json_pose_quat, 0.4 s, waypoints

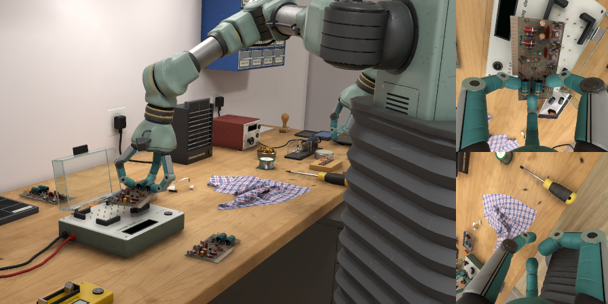R 521 0 920, 36 29 -89, -68 -57 -46, 9, tips 0 0 147, 16 9 109, -16 10 108. L 355 515 848, 4 16 -99, -9 98 16, 33, tips 0 32 134, 24 -13 131, -13 -7 131. Camera -817 650 1215, 94 -25 -23, -25 -97 4
{"right": {"position": [0.521, 0.000, 0.920], "rotation": [0.213, -0.880, 0.411, -0.103], "gripper": 0.009, "thumb": [0.000, 0.000, 0.147], "index": [0.016, 0.009, 0.109], "middle": [-0.016, 0.010, 0.108]}, "left": {"position": [0.355, 0.515, 0.848], "rotation": [0.025, -0.041, 0.996, 0.079], "gripper": 0.033, "thumb": [0.000, 0.032, 0.134], "index": [0.024, -0.013, 0.131], "middle": [-0.013, -0.007, 0.131]}}

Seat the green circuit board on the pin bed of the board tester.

{"right": {"gripper": 0.010, "index": [0.017, 0.009, 0.109], "middle": [-0.016, 0.010, 0.109]}, "left": {"position": [0.349, 0.553, 0.830], "rotation": [-0.005, 0.087, 0.992, 0.089], "gripper": 0.018, "thumb": [0.000, 0.019, 0.127], "index": [0.014, -0.004, 0.125], "middle": [-0.006, 0.000, 0.126]}}
